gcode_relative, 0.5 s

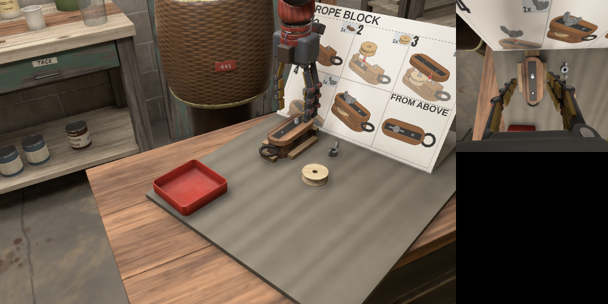R 496 122 107, 1 1 -100, 79 62 1, 72. Camera 1369 -144 621, -81 9 -57, 16 99 -7

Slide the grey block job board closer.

G91 G1 X-1.0 Y-0.5 Z-12.4 A0.0 B0.2 C-1.2 S71.8
